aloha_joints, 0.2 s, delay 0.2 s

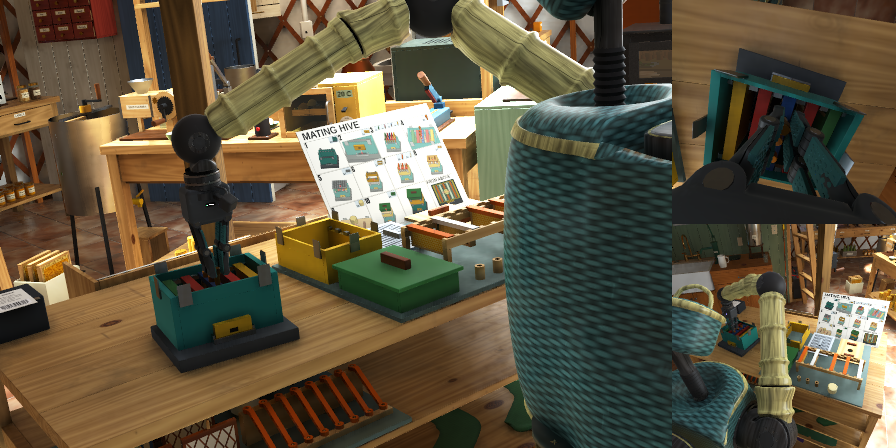R joints 130 -15 56 78 -38 -65 80, 652 346 154, 0 0 -100, 20 98 0, 11. Torso joints 597. Base. Camera -737 1053 654, 78 -56 -28, -60 -79 -10
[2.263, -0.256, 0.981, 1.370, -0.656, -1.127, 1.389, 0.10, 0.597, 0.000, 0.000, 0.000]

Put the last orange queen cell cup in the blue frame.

[2.243, -0.262, 0.970, 1.380, -0.671, -1.099, 1.399, 0.07, 0.597, 0.000, 0.000, 0.000]
